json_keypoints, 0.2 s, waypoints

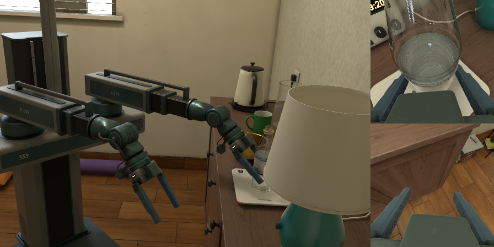R 654 -21 840, 63 15 -77, 24 -97 0, 80. L 734 321 870, 75 17 -64, 22 -98 0, 80. Camera 1320 -613 1446, -67 65 -36, 68 73 5
{"right": {"points": [578.8, -38.9, 931.8, 641.7, 27.9, 839.7, 665.9, -69.2, 840.1]}, "left": {"points": [643.7, 301.1, 946.7, 744.9, 272.4, 870.3, 723.0, 370.0, 870.1]}}

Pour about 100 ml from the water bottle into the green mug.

{"right": {"points": [578.8, -38.9, 932.1, 641.7, 27.9, 839.9, 665.8, -69.2, 840.3]}, "left": {"points": [644.0, 300.7, 947.5, 744.7, 273.0, 870.7, 723.3, 368.5, 870.5]}}
